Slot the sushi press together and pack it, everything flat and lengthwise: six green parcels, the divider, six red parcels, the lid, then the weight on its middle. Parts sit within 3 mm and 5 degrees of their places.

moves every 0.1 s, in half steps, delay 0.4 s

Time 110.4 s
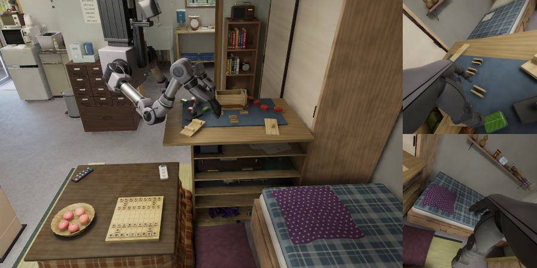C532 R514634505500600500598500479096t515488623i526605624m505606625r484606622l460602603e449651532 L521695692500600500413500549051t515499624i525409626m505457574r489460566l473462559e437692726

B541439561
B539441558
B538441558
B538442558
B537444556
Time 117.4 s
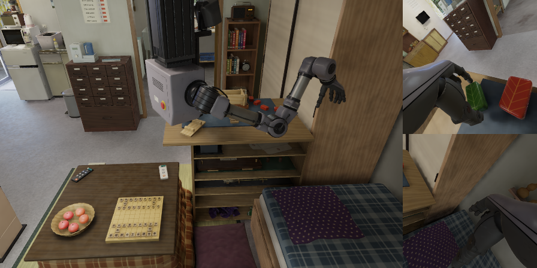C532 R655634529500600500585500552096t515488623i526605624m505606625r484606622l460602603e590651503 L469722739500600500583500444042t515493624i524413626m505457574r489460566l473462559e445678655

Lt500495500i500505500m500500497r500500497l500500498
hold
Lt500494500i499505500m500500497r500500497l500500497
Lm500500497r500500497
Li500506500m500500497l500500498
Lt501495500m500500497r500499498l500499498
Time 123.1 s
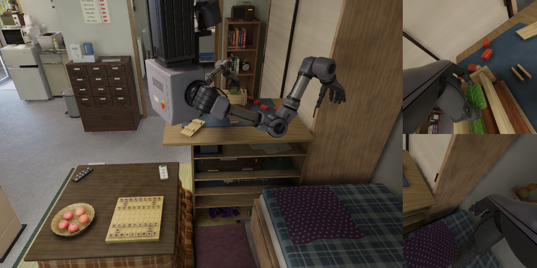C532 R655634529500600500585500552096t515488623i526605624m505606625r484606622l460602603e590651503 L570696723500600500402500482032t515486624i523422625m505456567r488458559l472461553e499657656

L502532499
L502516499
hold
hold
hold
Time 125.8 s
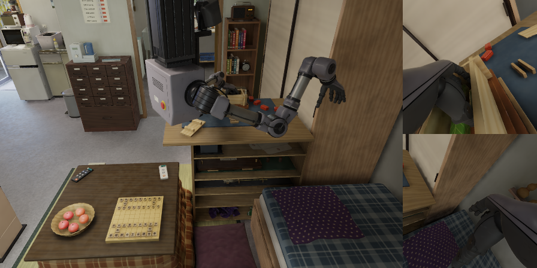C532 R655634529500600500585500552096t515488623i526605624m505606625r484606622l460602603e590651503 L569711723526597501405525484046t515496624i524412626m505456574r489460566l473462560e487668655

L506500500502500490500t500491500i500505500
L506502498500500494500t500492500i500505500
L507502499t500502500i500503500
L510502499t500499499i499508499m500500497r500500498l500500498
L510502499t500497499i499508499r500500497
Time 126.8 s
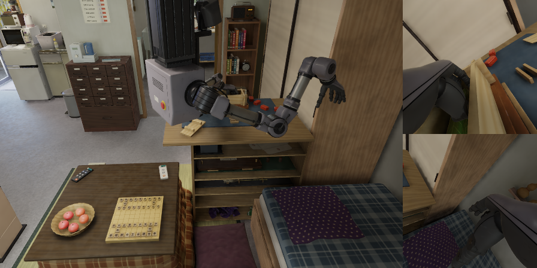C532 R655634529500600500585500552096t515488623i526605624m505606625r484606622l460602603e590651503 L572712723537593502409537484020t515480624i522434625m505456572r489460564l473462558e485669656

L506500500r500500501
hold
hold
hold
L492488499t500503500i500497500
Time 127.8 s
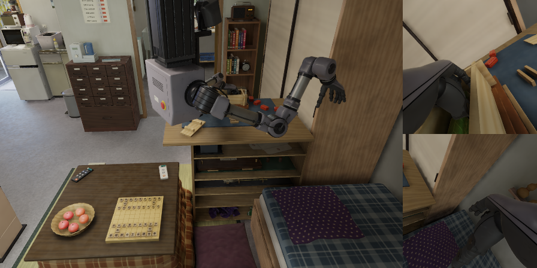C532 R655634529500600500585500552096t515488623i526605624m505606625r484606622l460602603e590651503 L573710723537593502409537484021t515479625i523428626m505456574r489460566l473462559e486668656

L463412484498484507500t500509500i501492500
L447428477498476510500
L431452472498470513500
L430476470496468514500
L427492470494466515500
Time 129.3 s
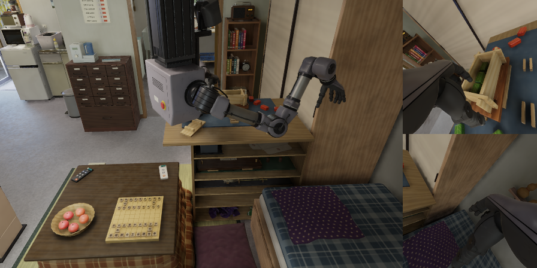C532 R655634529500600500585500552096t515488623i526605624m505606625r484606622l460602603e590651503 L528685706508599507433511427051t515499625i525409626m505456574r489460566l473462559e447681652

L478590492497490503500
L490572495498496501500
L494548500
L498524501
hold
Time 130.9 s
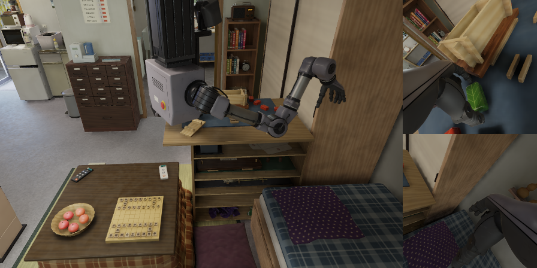C532 R655634529500600500585500552096t515488623i526605624m505606625r484606622l460602603e590651503 L513722701500600500451500413046t515497625i524414626m505456574r489460566l473462559e434691634

Lt500502500i500501500
Lt500497500i500504500m500500499r500500499l500500499
Lt500495500i500505499m500500497r500500497l500500497
Li500506499
Lt500495500m500500497r500500497
Lm500500497r500500497l500500498
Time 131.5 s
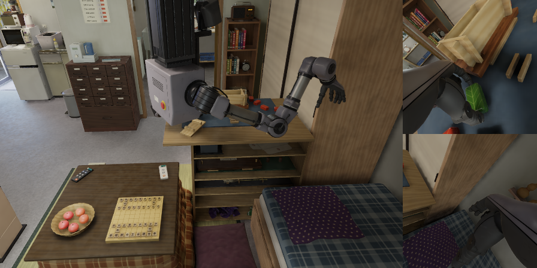C532 R655634529500600500585500552096t515488623i526605624m505606625r484606622l460602603e590651503 L513723700500600500451500413042t515496625i523421626m505456574r489460566l473462559e435691634

Li500505500m500500497
Lt501495500m500500497r500499497l500499498
hold
L500498500t501495500i500506499m500500498l500499499
L501482502
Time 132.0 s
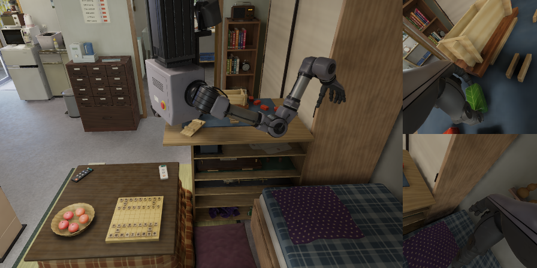C532 R655634529500600500585500552096t515488623i526605624m505606625r484606622l460602603e590651503 L513723700500600500451500413039t515494625i523423625m505456570r489460562l473462556e435691634

L501462502
L507434505500504500500
L512410508498508501500t500494500
L523400515498516501500
L535408520500522500500
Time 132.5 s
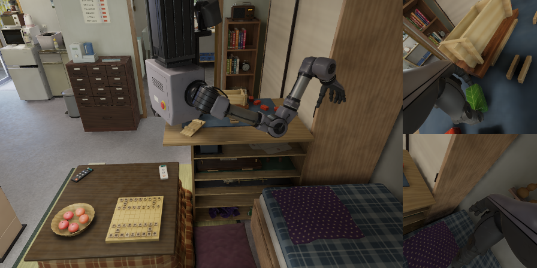C532 R655634529500600500585500552096t515488623i526605624m505606625r484606622l460602603e590651503 L514720700500600500451501413038t515493625i523424625m505456566r488459559l473461554e434691634

L548428525500530500500
L556450532500536500500
L558474532500538500500
L558488532500538500500i500506500
L558498532500536500500
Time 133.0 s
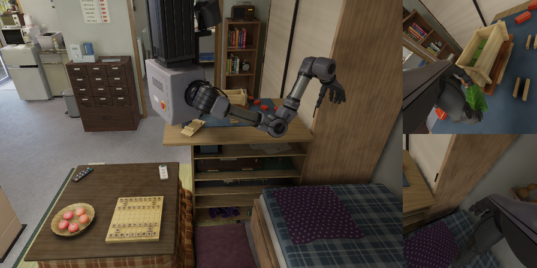C532 R655634529500600500585500552096t515488623i526605624m505606625r484606622l460602603e590651503 L520697704500600500440500420036t515492625i523424625m505456566r488459559l473461554e438683647

L557502533502536499500
L556502532500536497500
L557500533500538500500
L556502532500536500500t501494500
L554502530502534499500
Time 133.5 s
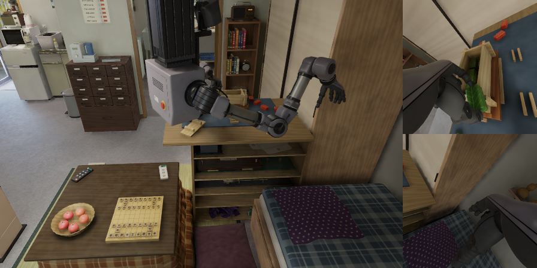C532 R655634529500600500585500552096t515488623i526605624m505606625r484606622l460602603e590651503 L535692713499600500416499446036t515492625i523425626m505456566r488459559l473461554e456679654

L539500522502526499500
L526500515502516499500
L512500508500508500500
L504500502
L500500500503500500500
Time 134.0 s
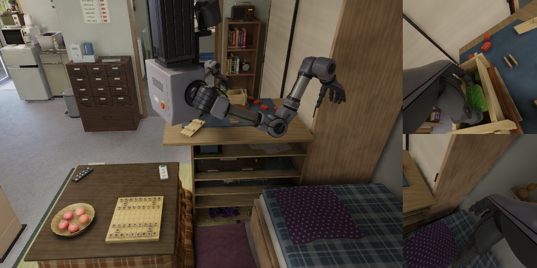C532 R655634529500600500585500552096t515488623i526605624m505606625r484606622l460602603e590651503 L550693721500600500403500476035t515492625i523426626m505456566r488459559l473461554e476671658

L499500498
hold
L500502500
L500512500
L500528500
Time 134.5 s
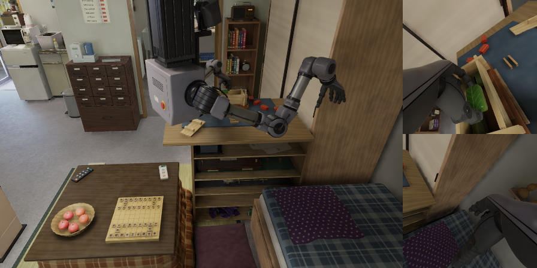C532 R655634529500600500585500552096t515488623i526605624m505606625r484606622l460602603e590651503 L553693723500600500402500482035t515491625i523426626m505456566r488459559l473461554e481667659

L500550500
L500566500
L500570500
L500560500500498500500
L500546500
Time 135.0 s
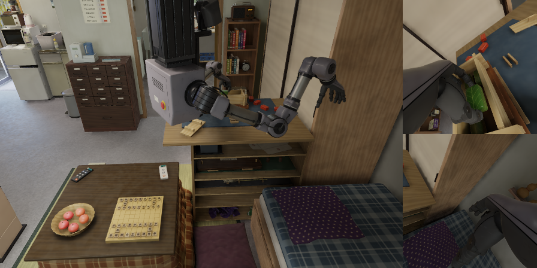C532 R655634529500600500585500552096t515488623i526605624m505606625r484606622l460602603e590651503 L553696723500600501402500482035t515491625i523426626m505456566r488459559l473461554e481668658

L500534500500500500500
L500518500
hold
Lt501493500i500507499
hold
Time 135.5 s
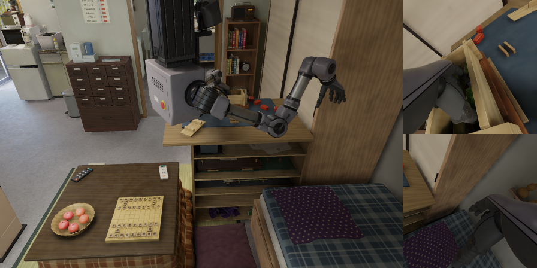C532 R655634529500600500585500552096t515488623i526605624m505606625r484606622l460602603e590651503 L553713722500600500402500481035t515491625i523426626m505456566r488459559l473461554e481671655

Lt501495500i500505499
Lt500498500i500501500
L500500500t500501500i500499500
Li500499500
Lt500501500i500499500
Lt500501500i500499500
Lt500504500i500497500
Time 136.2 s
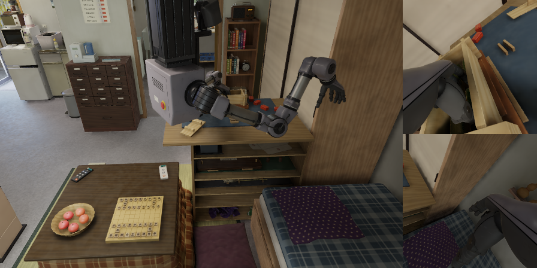C532 R655634529500600500585500552096t515488623i526605624m505606625r484606622l460602603e590651503 L553714722500600500402500481035t515491625i523426626m505456566r488459559l473461554e481672655

Lt500507500i501492500m500500502r500501502l500501502
L501500502500500503500t500508500i501488500m500500505r500501504l500501503
L503494503499502514500t500504500m500500506r500501505l500501504
L505488503498504525500m500500505r500500504l500500503
L510486502497504531500t500498500m500500503r500500503l500500502
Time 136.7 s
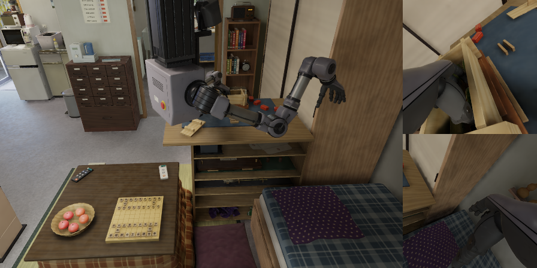C532 R655634529500600500585500552096t515488623i526605624m505606625r484606622l460602603e590651503 L553714722500600500402500481038t515493625i523423626m505456566r488459559l473461554e481672655

L510488499499502530500t500497500
L504492499501502520500m500500501l500500501
Lt500497500
hold
hold
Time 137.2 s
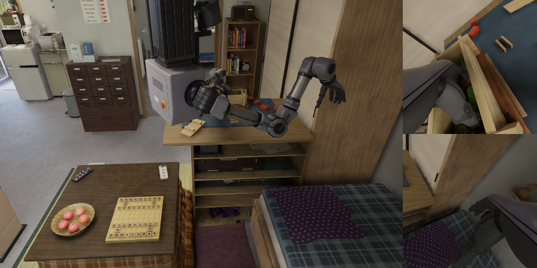C532 R655634529500600500585500552096t515488623i526605624m505606625r484606622l460602603e590651503 L553713723484599499403484483051t515500625i524411626m505457573r489460565l473462558e491664656

L500500500500498506500t501500500
L499500498499498511500t500497500i499504500
L497498497t500494500i499507500
L493500498t500490500i499510500
L490504501t500490500i499509500
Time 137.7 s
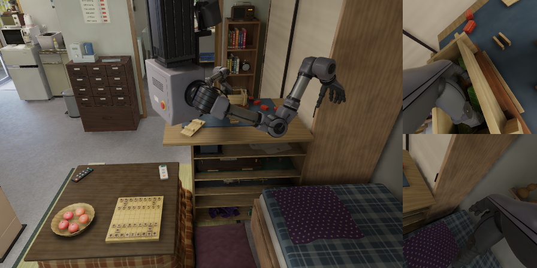C532 R655634529500600500585500552096t515488623i526605624m505606625r484606622l460602603e590651503 L553711723476597499404476484047t515496625i524411626m505457574r489460566l473462559e496660656

L493502501t500501500i500501500
L493502501t500497499i499506499m500500498r500500498l500500499
L493502501t500496499i499506499m500500497r500500497l500500497
L493502501m500500497r500500497
L492502499t500495500i499505500m500500497r500500497
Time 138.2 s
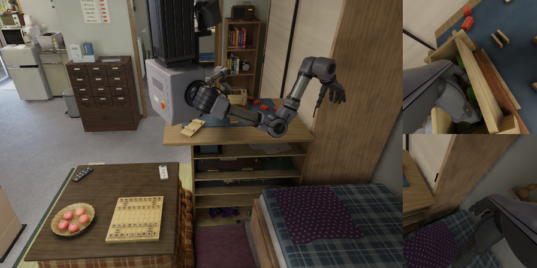C532 R655634529500600500585500552096t515488623i526605624m505606625r484606622l460602603e590651503 L552712722471596499406471483033t515487625i523421626m505457574r489460566l473462559e498659655

L492500499t500500501i500497500m500500503r500500503l500500503
L494500500
L494500500t500502500
L494502500
L496500501
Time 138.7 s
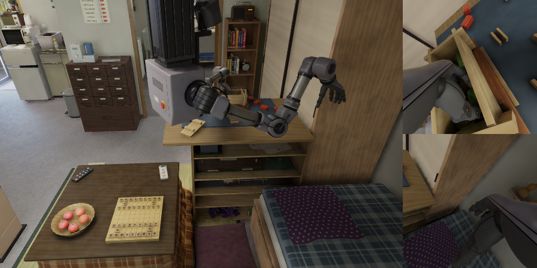C532 R655634529500600500585500552096t515488623i526605624m505606625r484606622l460602603e590651503 L550712723471596499406471483025t515483624i523427625m505456571r489460562l473462557e496661655

hold
hold
hold
L510488499t500504500i500496500
L518472500t500507500i501493500
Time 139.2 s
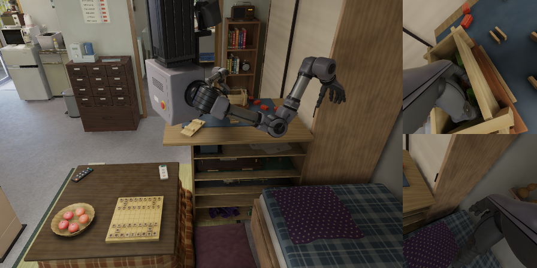C532 R655634529500600500585500552096t515488623i526605624m505606625r484606622l460602603e590651503 L548712723471596499406471483028t515484624i523424625m505456574r489460566l473462560e494662656

L518446500t500510500i501490500
L507426502t500511500i501489500
L475422511500490494500t500509500
L443436519501480492500t500505500
L415464527501472489500i500498500
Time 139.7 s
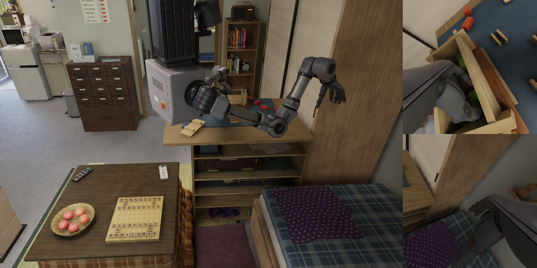C532 R655634529500600500585500552096t515488623i526605624m505606625r484606622l460602603e590651503 L550710723471596499406471483031t515486624i523422625m505456574r489460566l473462560e496660656

L408484531501470486500
L402500530503468485500
L407506529503468485500
L402514530506466485500
L402522530507468486500
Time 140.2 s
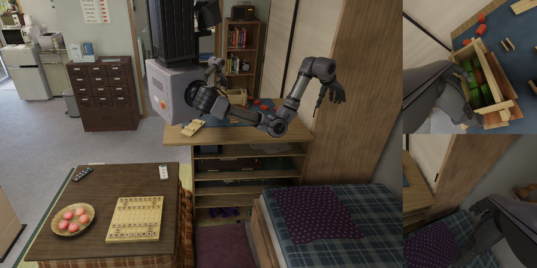C532 R655634529500600500585500552096t515488623i526605624m505606625r484606622l460602603e590651503 L541693726477597497407477471050t515499624i525409625m505456574r489460566l473462560e485663660

L411538525507470486500
L418554524505472488500
L437572519505478490500
L456578513505486493500
L475568505502492496500
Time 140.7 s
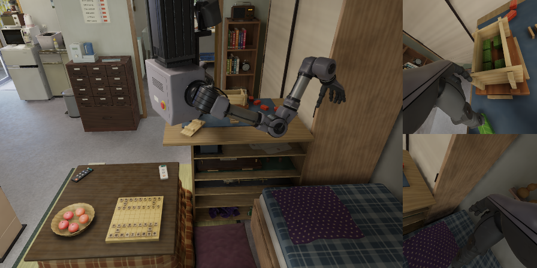C532 R655634529500600500585500552096t515488623i526605624m505606625r484606622l460602603e590651503 L516695734492600497418491444051t515499624i525408625m505456574r489460566l473462560e448667665

L491544502
L498522501
hold
hold
hold
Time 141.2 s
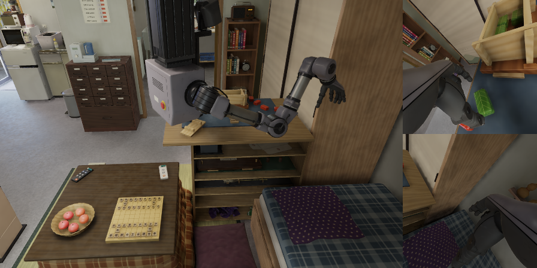C532 R655634529500600500585500552096t515488623i526605624m505606625r484606622l460602603e590651503 L501712739500600500429500430051t515499624i525408625m505456574r489460566l473462560e429667661

L502518499t500498500i500503500
L503534500t500495500i499506500
L502534499t500495500i499506500
L498522501t500495500i499506500
L498512501t500495500i499506500
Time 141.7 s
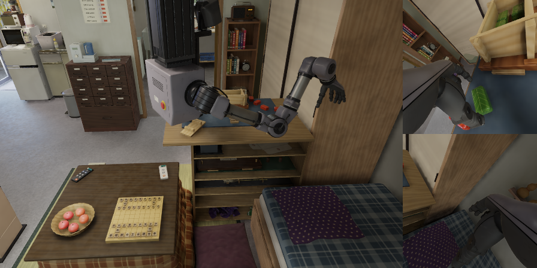C532 R655634529500600500585500552096t515488623i526605624m505606625r484606622l460602603e590651503 L501715739500600500429500430051t515499624i525408625m505456574r489460566l473462560e430668660

Li499506500
Lt500496500i499505500
Li500503500m500500499r500500499l500500499
Lt501495500i500505500m500500497r500500497l500500497
hold
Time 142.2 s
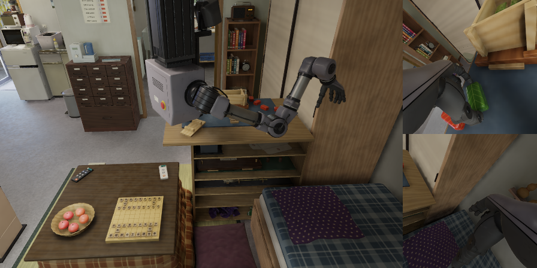C532 R655634529500600500585500552096t515488623i526605624m505606625r484606622l460602603e590651503 L501722739500600500429500430040t515492624i524417625m505456574r489460566l473462560e433672658

Lt501494500i500506500m500500497r500500497
Lm500500497r500500497l500500498
Lt500494500m500500497l500500498
Lt500494500m500500497r500499498l500500498
hold
Lm500500498r500499498l500499498
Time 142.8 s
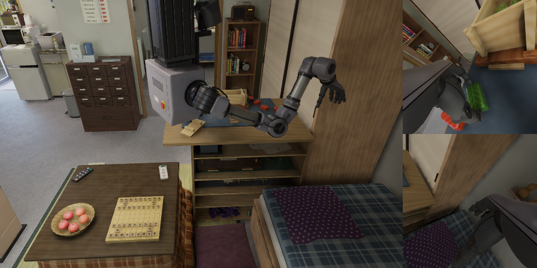C532 R655634529500600500585500552096t515488623i526605624m505606625r484606622l460602603e590651503 L501722739500600500429500430038t515491624i524420626m505456571r489460563l473462557e433672658

L500498500t501494500i500506500
L500484500
L503466500
L507438499500502500500
L516418497500504500500
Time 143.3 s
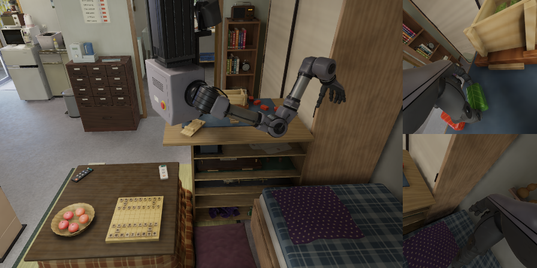C532 R655634529500600500585500552096t515488623i526605624m505606625r484606622l460602603e590651503 L501722739500600500429500430036t515490624i523421626m505456567r488459559l473461554e433672658

L530408493500508500500
L548410488500512500500
L562422484500518500500
L575438481500522500500t500493500i499506499
L586456477500524500500
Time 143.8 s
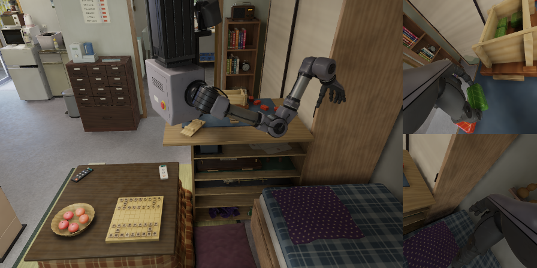C532 R655634529500600500585500552096t515488623i526605624m505606625r484606622l460602603e590651503 L503707738500600500428500431035t515489624i523422626m505456566r488459559l473461553e430666662

L594470475500526500500
L599482474500528500500
L600492476500528500500
L599500474500528500500
L599506474500528500500
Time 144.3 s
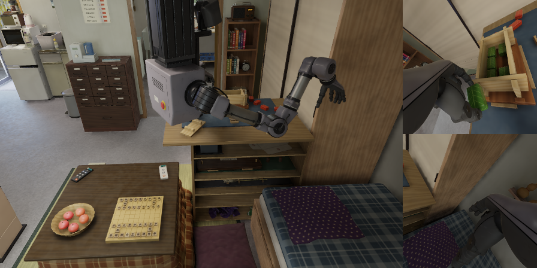C532 R655634529500600500585500552096t515488623i526605624m505606625r484606622l460602603e590651503 L523690733500600500416500446034t514488625i523422626m505456566r488459559l473461553e446667665

L591512475500526500500
L586514477500524500500
L565512484500518500500
L543508489502512499500
L522506495502506499500
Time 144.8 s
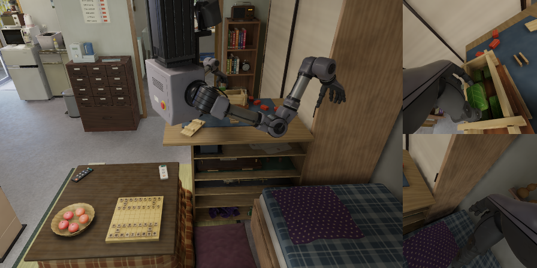C532 R655634529500600500585500552096t515488623i526605624m505606625r484606622l460602603e590651503 L550689726500600500405500470033t514488625i523422626m505456566r488459559l473461553e477667661

hold
hold
hold
hold
hold
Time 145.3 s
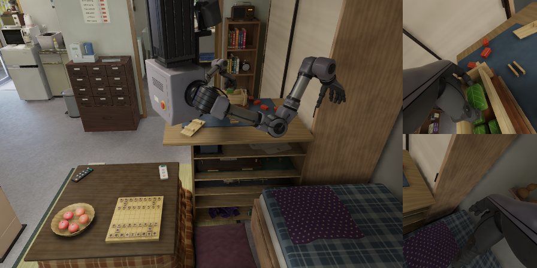C532 R655634529500600500585500552096t515488623i526605624m505606625r484606622l460602603e590651503 L563692723500600500402500483033t514488625i523423626m505456566r488459559l473461553e492661658

hold
L498500501
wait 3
L500510500
L500524500
L502542499
L503554500
L502558499
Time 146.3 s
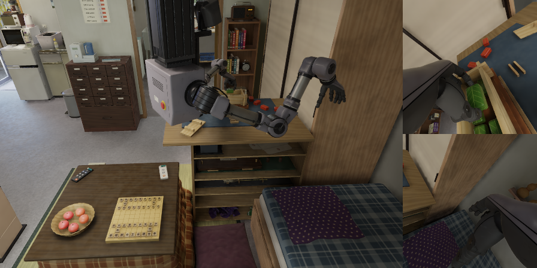C532 R655634529500600500585500552096t515488623i526605624m505606625r484606622l460602603e590651503 L562692723500600500402500482033t514487625i523423626m505456566r488459559l473461553e492661658

L500556500
L500544500
L500528500
L500512500
hold
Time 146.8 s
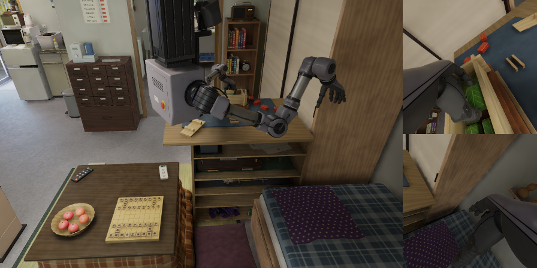C532 R655634529500600500585500552096t515488623i526605624m505606625r484606622l460602603e590651503 L563704723500600500402500482033t514487625i523423626m505456566r488459559l473461553e492663656

hold
hold
Lt502494499
Lt501497500i500503500
Lt500501500i500501500
L501498502i500499500
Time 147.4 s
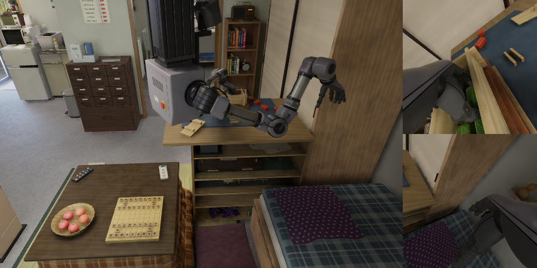C532 R655634529500600500585500552096t515488623i526605624m505606625r484606622l460602603e590651503 L563710723500600500402500482033t514487625i523423626m505456566r488459559l473461553e492664655

hold
Lt500501500i500499500
Li500499500
L500498500t500505500i501495500
L500496500t500507500i501492500m500500504r500501503l500501503
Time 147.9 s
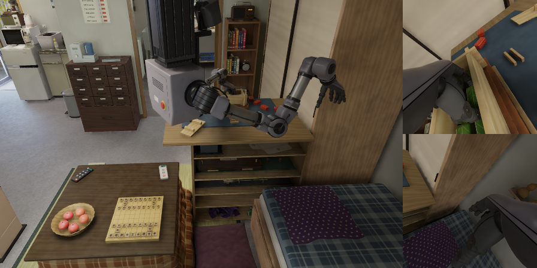C532 R655634529500600500585500552096t515488623i526605624m505606625r484606622l460602603e590651503 L563710723500600500402500482035t514489625i523421626m505456566r488459559l473461553e492664655

Lm500500506r500501505l500501504
Lt500502500m500500506r500501505l500501505
Lt501499500m500500504r500500504
Ll500500502
Ll500500501
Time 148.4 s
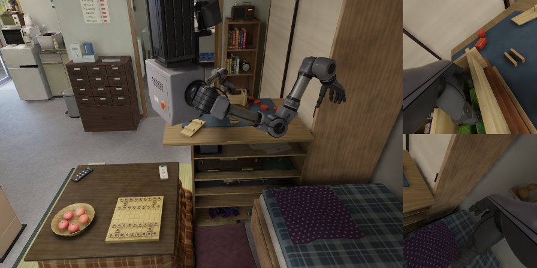C532 R655634529500600500585500552096t515488623i526605624m505606625r484606622l460602603e590651503 L563710723501600500402501482044t514495625i524415626m505457568r489459560l473462555e492664655

L500492500t500504500i500496500r500500501
L500478500
L495458504
L489438512500502500500
L485438516
L485454516
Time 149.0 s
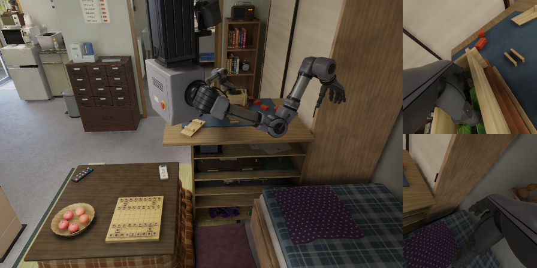C532 R655634529500600500585500552096t515488623i526605624m505606625r484606622l460602603e590651503 L563709723500600500402500482046t515495625i524412626m505457574r489460565l473462559e492664656

L489476509498502501500
hold
hold
hold
hold
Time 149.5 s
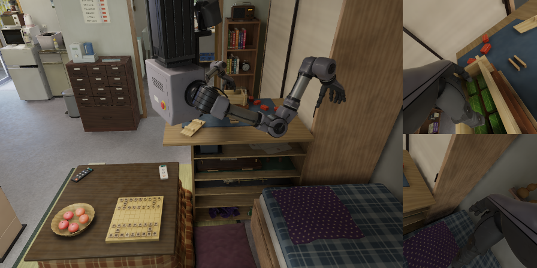C532 R655634529500600500585500552096t515488623i526605624m505606625r484606622l460602603e590651503 L560697726500600501401501483051t515499625i525409626m505457574r489460566l473462559e490661659

L501502502503500500500t500498500i500503500
L501504502506500500500t500495500i499506500
L501506504511498501500t500492500i499509500
L501510504517498501500t500490500i499510500
L504512505520500502500t500490500i499511500
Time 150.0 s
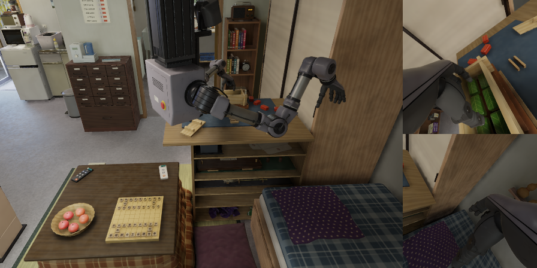C532 R655634529500600500585500552096t515488623i526605624m505606625r484606622l460602603e590651503 L559695727500600500401500484051t515499625i525409626m505457574r489460566l473462559e490660660

L502516506523500502500t500491500i499511500
L502514509524498503500t500492500i499511500
L504516507525498502500t500493500i499506500
L505516506525500502500t500492500i499505500
L502516506524500503500t500499499i499504499
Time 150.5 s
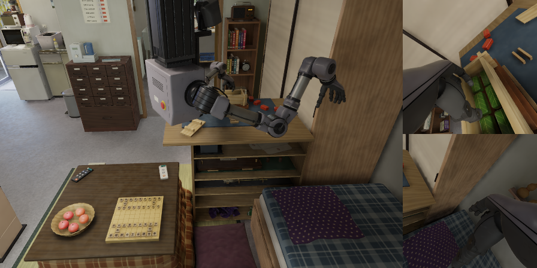C532 R655634529500600500585500552096t515488623i526605624m505606625r484606622l460602603e590651503 L560697728499599514401501483031t515487625i523423626m505457574r489460566l473462559e490664657

L502516509524498503500t500496499i499508498m500500498r500500498l500500498
L505516509525498502500t500498500i500501500m500500501r500501500l500500501
L504518507524500503500t500498500i500501500m500500501l500500501
L502516506521500503500t501495499i500502499m500500499r500500499l500500499
L501518504517500501500t500498500i500498500m500500501r500500501l500501500
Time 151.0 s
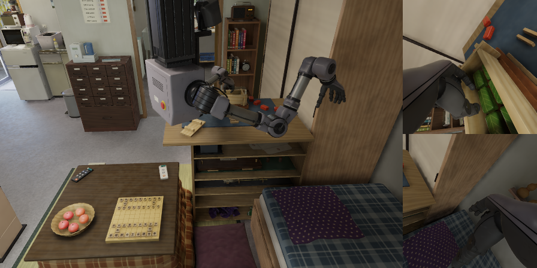C532 R655634529500600500585500552096t515488623i526605624m505606625r484606622l460602603e590651503 L560701731496593536402502482017t515478624i522434625m505457574r489460566l473462559e489671651

L501522504511500501500m500500501l500500501
L500524503506500500500m500500501r500500501l500500501
L500522500
L500518500
L500512500
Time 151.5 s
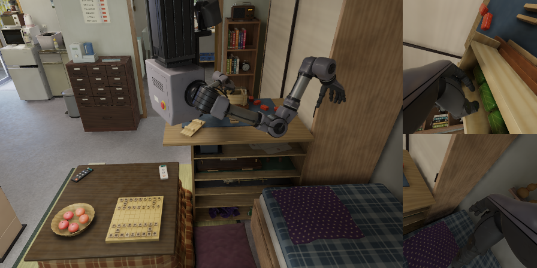C532 R655634529500600500585500552096t515488623i526605624m505606625r484606622l460602603e590651503 L561706734494585553402504483011t515473624i522436625m505457574r489460565l473463559e489676646

L500506500
hold
hold
hold
Li500499501
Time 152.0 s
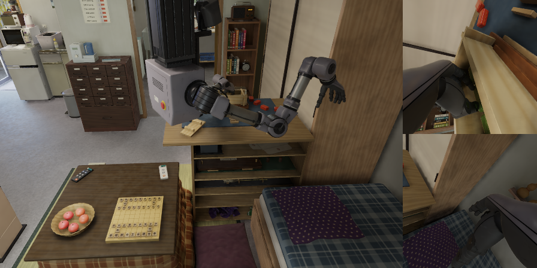C532 R655634529500600500585500552096t515488623i526605624m505606625r484606622l460602603e590651503 L561710734494584554402504483013t515474624i522434625m505457574r489460566l473462560e489677645

L500502500
hold
L500504500
Li500499500
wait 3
L502502499
Li500499500
L502504499
hold
L502502499
L502502499i500498500
L502502499
